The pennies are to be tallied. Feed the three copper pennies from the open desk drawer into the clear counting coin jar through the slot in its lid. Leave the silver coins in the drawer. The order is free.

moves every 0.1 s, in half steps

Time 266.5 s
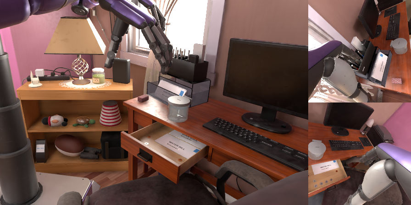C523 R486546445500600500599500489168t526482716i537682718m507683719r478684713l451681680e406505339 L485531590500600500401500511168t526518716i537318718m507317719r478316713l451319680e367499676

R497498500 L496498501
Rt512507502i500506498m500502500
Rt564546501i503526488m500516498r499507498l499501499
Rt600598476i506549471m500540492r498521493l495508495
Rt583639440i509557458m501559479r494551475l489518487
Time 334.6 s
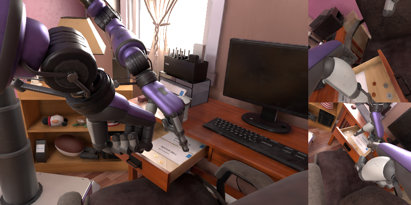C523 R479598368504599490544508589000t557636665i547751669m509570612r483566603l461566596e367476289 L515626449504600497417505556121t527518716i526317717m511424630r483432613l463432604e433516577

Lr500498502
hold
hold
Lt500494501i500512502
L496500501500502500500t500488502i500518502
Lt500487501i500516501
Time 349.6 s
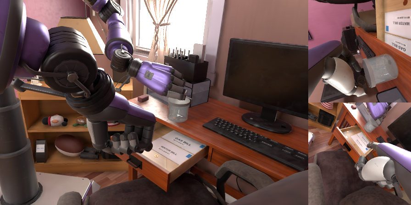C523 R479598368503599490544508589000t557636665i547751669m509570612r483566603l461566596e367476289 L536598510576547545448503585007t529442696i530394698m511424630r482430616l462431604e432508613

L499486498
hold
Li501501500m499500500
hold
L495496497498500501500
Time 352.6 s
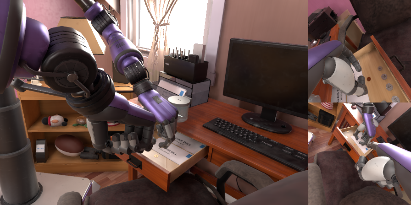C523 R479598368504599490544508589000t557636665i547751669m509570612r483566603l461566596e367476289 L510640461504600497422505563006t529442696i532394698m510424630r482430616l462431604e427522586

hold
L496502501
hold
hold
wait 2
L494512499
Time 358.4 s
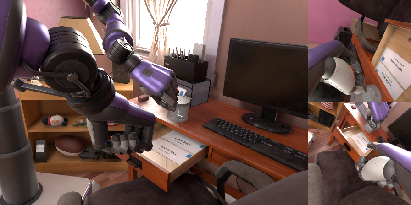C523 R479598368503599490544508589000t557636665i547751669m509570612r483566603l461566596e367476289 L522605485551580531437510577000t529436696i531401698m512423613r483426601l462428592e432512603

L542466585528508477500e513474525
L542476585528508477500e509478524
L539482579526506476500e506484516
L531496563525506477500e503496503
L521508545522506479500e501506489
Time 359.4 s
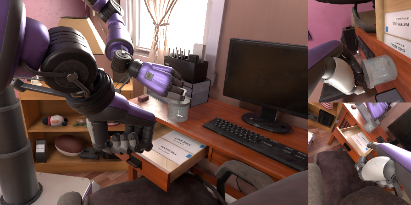C523 R479598368504599490544508589000t557636665i547751669m509570612r483566603l461566596e367476289 L536600510575548544448503585000t529436696i531401698m512423613r483426601l462428592e432508612

L500502503t500498499i500503499m500500501r500500501l501500501
L499504506m500500503r500501502l501501502
L498506504m500500504r500501503l501501503
Lm499500504r500501503
L496502498
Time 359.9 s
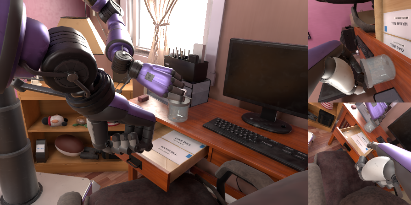C523 R479598369504599490544508589000t557636665i547751669m509570612r483566603l461566596e367476289 L537601511575548545448503585000t529436696i531401698m511423617r483428605l462429595e431509612

L496502498
hold
hold
hold
Lt500499499i500501499
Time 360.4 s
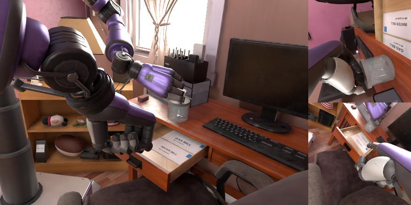C523 R479598368504599490544508589000t557636665i547751669m509570612r483566603l461566596e367476289 L536602510575548545448503585000t529436696i531401698m511423618r483428605l462429595e431509612

Lt500500501i500501500
Lt500502500i500498500
Lt500503500i500497500
Lt500505500i499494500m500500504r500501503l500501503
Lr500503505l500500504
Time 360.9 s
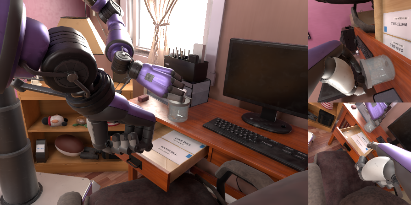C523 R479598368504599490544508589000t557636665i547751669m509570612r483566603l461566596e367476289 L536602510575549545448503585004t529440696i531396698m511423620r483428607l462430597e431509612

Lm500498506r500503506l500500505
Lt501501500m500500504r500500504l501500503
Lm500500504r500500504l501500503
Li500501499m500500503l501501502
Lm500500504r500500503l500501502
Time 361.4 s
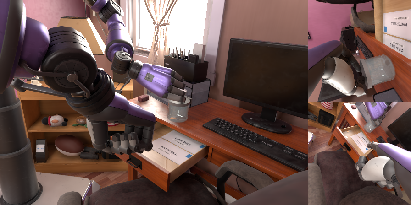C523 R479598368504599490544508589000t557636665i547751669m509570612r483566603l461566596e367476289 L536602510575549545448503585007t529441696i530394698m511423626r483431614l462431602e431509612

Ll501501502
L497496500m500501503
Lt501500499
L498494501t500500499
L498490501
L497480500
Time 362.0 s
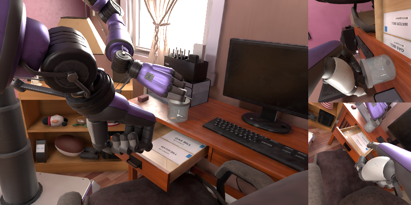C523 R479598368504599490544508589000t557636665i547751669m509570612r483566603l461566596e367476289 L536601511575548544448503585006t529441695i530394698m511424630r483430616l463431604e431509612

L497472500
L498474501
L498486501
L498496501m499500500
hold
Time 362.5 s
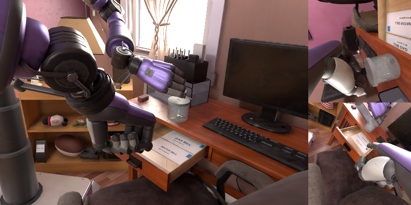C523 R479598369504599490544508589000t557636665i547751669m509570612r483566603l461566596e367476289 L536596510575549544448503585006t529441695i530394698m511424630r483430616l463431604e432507614

Li501501500
hold
Ri499499501
Rt500489514i496491510m500500501
Rt495455540i489471528m501502505r500501502
Rt483391554i484457535m501502509r500502506l501501502
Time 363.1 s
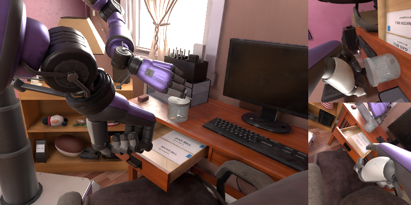C523 R479598368504599490544508589008t556621684i541739683m510571614r483566603l461566596e367476289 L536596510575549545448503585006t529441695i531395698m510424630r483430616l463431604e432507614

Rt478377536i485446534m501505514r500504511l502500503
Rt477406509m501504512r500503509l501502507
Rt485448494i497478510m500503508
Rt492477495r500501503l500502504
Rm500501501l501501502
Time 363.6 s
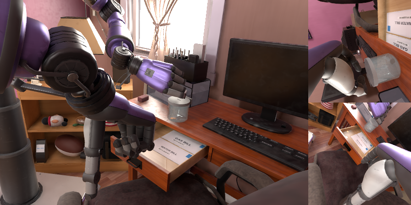C523 R479598368504599490544508589117t527484717i527679719m511576630r483570614l462568603e367476289 L536596510575549545448503585006t529441695i531395698m510424630r483430616l463431604e432507614

Rt499497499
hold
hold
hold
R498502510t500512501i500492500 L493486511500496500500
R499504524501502502500t500517501i500488500 L486472524500494500500e508488504
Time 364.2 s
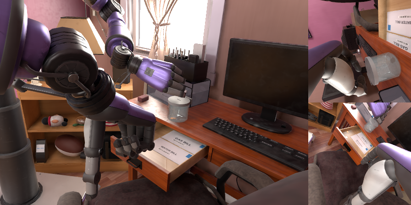C523 R479598370503599490544507589108t526489717i527672720m511576630r483570616l463568604e367476289 L535595512574549546446503584006t529441695i531395698m510424630r483430616l463431604e432507614

R500510547503504500500t500515501i500488500 L478452542500490500500t500500501e507480521
R504516567503504500500t500513500i500489500 L473436559502486499500e501480530
R503522586503506500500t500514500i500487500 L470430567503484500500e498480533
R506524599504508499500t500513500i500488500 L470428567503482500500i499500500e499480530
R506526604504508499500t500512500i500488500 L470426567503480500500e500480526
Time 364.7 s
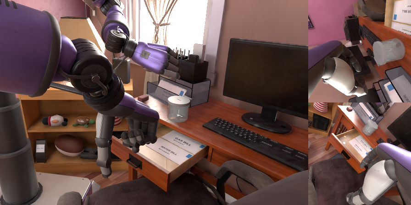C523 R481604391500600494550505587076t527512718i527651719m511576630r483570616l463568604e375483296 L528577529569549553437504578006t529441696i531395698m510424630r483430616l463431604e430500628

R503526604506506501500t500511500i500488500 L470428567503478500500e501482520
R505524603507506499500t500510500i500488500 L470426567504478499500e501482517
R505524603506508498500t500510500i500488500 L471426568504478499500e503482516
R504524606506508498500t500510500i500488496 L470428567504480499500i501500500e503482513
R504524606507506496500t500509500i500488490 L471432563504480499500e505482512
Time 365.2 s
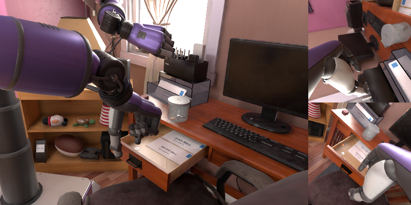C523 R483612420496600499556503583048t527529718i527630717m511576630r483570616l463568604e386495310 L519557548560550562426505567006t529441696i531394698m510424630r483430616l463431604e427493641

R506524604507506496500t500509493i501488482 L477448548506482501500m499499501
R503526604507508496500t500509488i502489484 L484466531
R505526603507508496500t501507487i502490490 L493484514507492499500
R505526603507508496500t499501497i501490497e531546578 L497494505504494499500
R505524603507508496500t500502498i501494499
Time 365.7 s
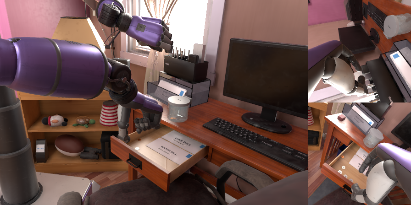C523 R485620448494600505562500579029t527539706i529612698m511576630r483570616l463568604e393508327 L516551554556549567422503562006t529441696i532394698m510424630r483430616l463431604e426490644

R503524604506508498500t502511492i501495500
R503526604506508498500t503513490i501495500
R505526603507508496500t502510493i500495500
R505526600507508496500t501505498
R503526594506508495500t500504499
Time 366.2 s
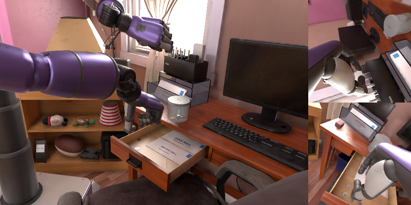C523 R487628476492599511567498574012t529553696i530607698m511576630r483570616l463568604e398519349 L516551554555549568422503562006t529441696i532394698m510424630r483430616l463431604e426491643

R505530579505508493500t500504500
R507534562503506495500t500504499i500498499e512520574
R508536540t500507498i501493497m500500496r500501497l500500497
R509532524503502495500t500500499i500498499m499500500r499500500l501500500
R503524510t500504499i501494498m499500498r500500497l501500498
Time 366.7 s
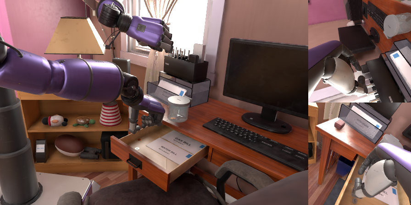C523 R490638489492599513569496572004t529559694i531603697m511576628r482570615l463568603e400525365 L516551554555549568422503562006t529441696i532394698m510424630r483430616l463431604e426491643

R501514502t500499501i500503501m499500503r500500502l500500502
hold
Rr500500502
R497498503i500501501
Rm499500500l501500500
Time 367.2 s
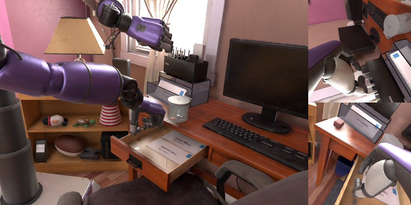C523 R491639489494599514570494572005t529559695i531606698m510576630r483571616l462568604e399526366 L516551554555549568422503562006t529441696i532394698m510424630r483430616l463431604e426491643

Lm499500500
hold
R493498501i501500500 Li501500500
Rm499500500 Lm499500500
L499498498
Ri501500500
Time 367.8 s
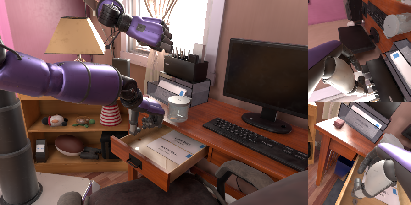C523 R491639489494599514570494572006t529559695i533606698m509576630r483571616l463568604e399526366 L516551554555548568422503562006t529441696i533394698m508424630r483430616l463431604e426491643

hold
hold
R494510502
R491526505i499500500m501500500
R489544506 L497498500
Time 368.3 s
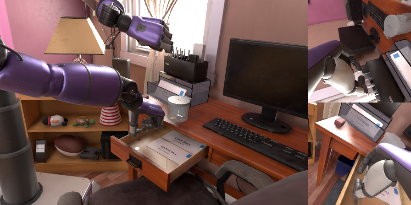C523 R490642490494599514569495572006t529559695i533606698m509576630r483571616l463568604e399527368 L516551554555549568422503562006t529441696i533394698m508424630r483430616l463431604e426491643

R492550506
R491544505
R489532506 Lm499500500
R490520503i499500500
R489512506m501500500
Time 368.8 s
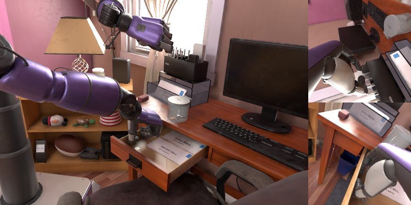C523 R489654491494599514569495572006t529559695i532606698m510576630r483571616l463568604e398529375 L516551554555549568422503562006t529441696i533394698m508424630r483430616l463431604e426491643

R491506505i498500500
R493504504
Ri498499500
Lm499500500
Rt500499501 Li501500500
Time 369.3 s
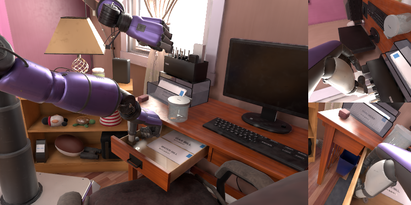C523 R489654492494599514570494572005t529559695i530606698m511576630r483571616l463568604e397530376 L516551554555548568422503562006t529441696i533394698m507424630r483430616l463431604e426491643

Ri500499499m499501500
Rt501503501i501495499 Lm499500500
Rt500504501i500495500m500501500
R490502500i500495500
Rt500502501i500495500
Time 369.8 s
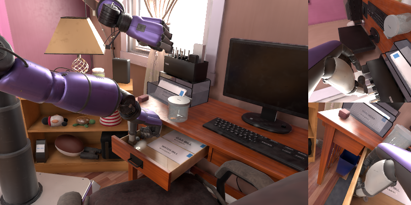C523 R489654492494599513570494572000t529563695i531602698m511576629r483571616l463568604e397530376 L516551554555548568422503562006t529441696i534394698m506424630r483430616l463431604e426491643

Ri500495500m500500501
Rt500502500i500495500
Rt500503500i501494500
Rt500503500 Lm499500500
Rt500500499i500498499m500501500r500500499
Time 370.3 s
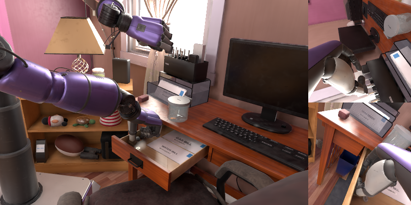C523 R489654492495599514570494571000t529564696i531598699m511576630r483571616l463568604e397530375 L516551554555548568422503562006t529441696i535394698m506424630r483430616l463431604e426491643

Rt501503498i501496497m500501496r500500495l500501496 Li501500500
Rm500499494l501501495
Rm500499494r500500495l501501496
Rm500500494r500500495l501501496
Rm500500494r500501495l501501496
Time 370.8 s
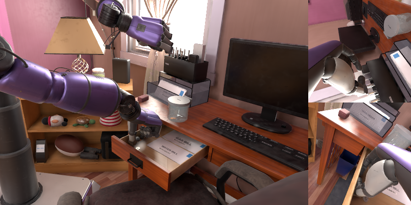C523 R489654492495599514570494571000t529564695i532599698m511576622r483570609l463570598e397530375 L516551554555548568422503562006t529441696i536394698m505424630r483430616l463431604e426491643

Rm500500495r500501495l501501496
Rm500500495r499501495l500501496
R490500500
R492496499m500502497r499502497l500501497
R496490498
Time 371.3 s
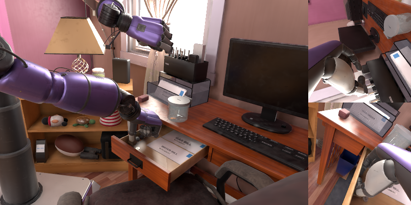C523 R489654491494599513570494571000t529563695i532599698m511577614r482572602l462572592e397530375 L516551554555549568422503562006t529441696i536394698m505424630r483430616l463431604e426491643

R499484496t501504499m500501498r500502498
R505480491i500496499
R508480488m500500501l501500500
R508482488i500496498m500500501 Li499500500
R504486492
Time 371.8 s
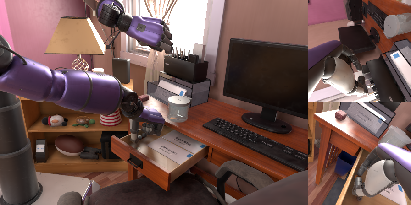C523 R492650488495599513570494572000t529564695i531599699m511577614r483573601l462572591e398528372 L516551554555548568422503562006t529441696i535394698m505424630r483430616l463431604e426491643

R499490496m500500499r499501499
hold
hold
hold
R494488499500498497500
R493476498501496492500
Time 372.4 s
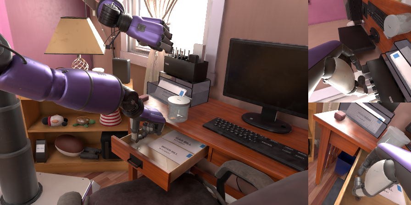C523 R492649488495599514569493572000t529564696i531599699m511577613r482574601l462572591e399527371 L516551554555549568422503562006t529441696i535394699m505424630r483430616l463431604e426491643

R495458497503492482500 Li500500499
R492444496504490476500e491496464 Lm499500500
R491432492504488471500 Li501500500
R488428495506486469500
R490430498504484468500
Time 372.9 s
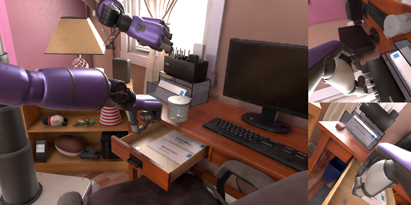C523 R494632486519597517558475577000t530564696i531599699m511577613r482574601l462572591e388531357 L516551554555548568422503562006t529441696i536394698m505424630r483430616l463431604e426491643

R495432504503484469500
R502436509501482470500
R509438511497480471500
R511442514496480470500
R511444514496480470500
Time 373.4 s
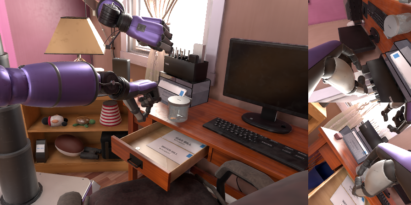C523 R498614487545587521535462586000t530564696i531599699m511577613r482574601l462572591e384530349 L516551554555548568422503562006t529441696i536394698m505424630r483430616l463431604e426491643

R513444513494480471500
R516442513494480471500
R516446513494480471500 Li499501500
R516446513497478471500
R520452515495476473500
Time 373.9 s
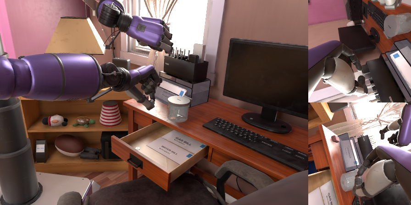C523 R505597490564572526506461592000t530564696i531599698m511577613r482574601l462572591e390523344 L516551554555548568422503562006t529441696i536394698m505424630r483430616l463431604e426491643

R528462518492476475500
R536478525491476479500
R543490527489472481500
R547496529488470482500
R551498528486472483500
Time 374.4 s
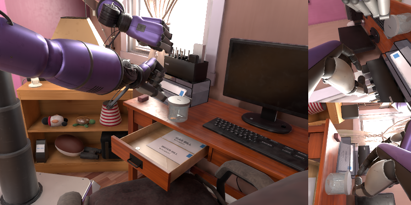C523 R516591497573558537475472593000t530564696i531599698m511577613r482574601l462572591e411505348 L516551554555548568422503562006t529441696i536394698m505424630r483430616l463431604e426491643

R551500530484470484500 Li500500499
R551500530484470484500
R551500528484474487500 Li501500500
R546504527484476487500
R538510523485480489500
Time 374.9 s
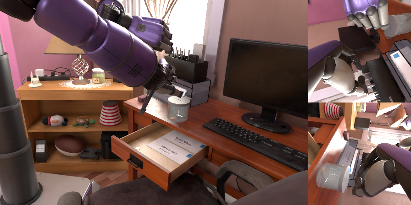C523 R531592506570550551447489584000t530564696i531599698m511577613r482574601l462572591e430487368 L516551554555548568422503562006t529441696i537394698m505424630r483430616l463431604e426491643

R527520520488486492500 L496498501
R516524516492492494500 Li499500500
R507528512495496497500
R501522507496500498500
R498512504496502498500
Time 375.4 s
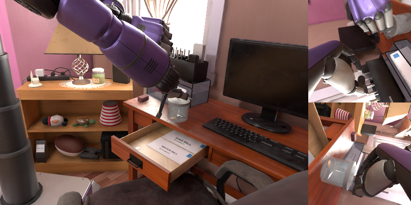C523 R536598510567549556438497578000t530564696i531599698m511577613r482574601l462572591e433488384 L516551554555549568422503562006t529441696i536394698m505424630r483430616l463431604e426491643

R496504501497502500500
hold
hold
hold
hold
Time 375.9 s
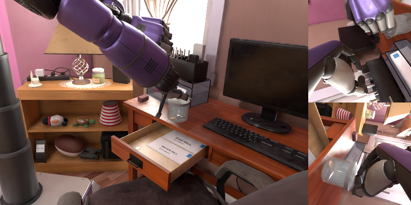C523 R536599510568550555438498579000t530564696i531599698m511577613r482574601l462572591e433488385 L516551554555549568422503562006t529441696i536394698m505424630r483430616l463431604e426491643

hold
R497500500
R499500498
hold
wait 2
R493502501
